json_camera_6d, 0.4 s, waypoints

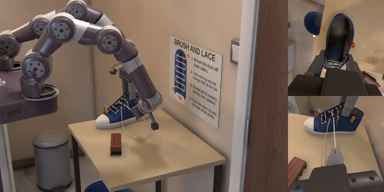R -20 73 1726, -22 26 94, 81 -49 33, 1. L -69 -7 1899, 1 94 35, 51 29 -81, 57. Base. Camera 782, -1 -94 -35
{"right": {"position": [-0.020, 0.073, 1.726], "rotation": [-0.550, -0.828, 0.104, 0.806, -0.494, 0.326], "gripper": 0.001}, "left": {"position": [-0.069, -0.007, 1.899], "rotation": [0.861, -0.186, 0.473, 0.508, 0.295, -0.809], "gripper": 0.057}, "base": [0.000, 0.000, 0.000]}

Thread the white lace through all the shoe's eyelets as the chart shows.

{"right": {"position": [-0.014, 0.076, 1.719], "rotation": [-0.549, -0.830, 0.100, 0.806, -0.495, 0.325], "gripper": 0.000}, "left": {"position": [-0.069, -0.007, 1.899], "rotation": [0.863, -0.188, 0.469, 0.505, 0.293, -0.812], "gripper": 0.047}, "base": [0.000, 0.000, 0.000]}
